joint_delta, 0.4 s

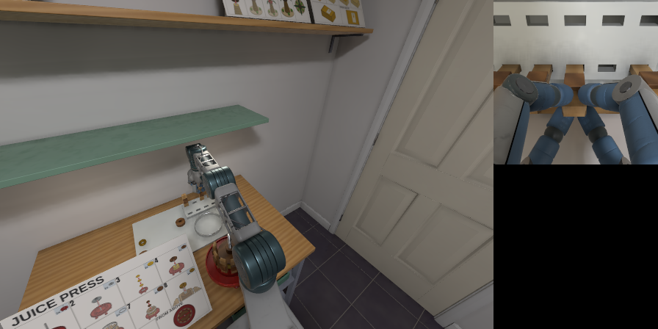R joints 20 -17 63 38 -1 70 -47, 794 -85 111, 15 0 -99, 71 70 11, 14, tips 0 -17 156, 17 0 157, 0 16 157, -16 0 157. Torso joints 590. Base. Camera 14 114 781, 69 -46 -55, -55 -83 0

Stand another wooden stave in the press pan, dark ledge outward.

R555458440560423484525486t500512494i480500488m500481489r520500488 B500500500
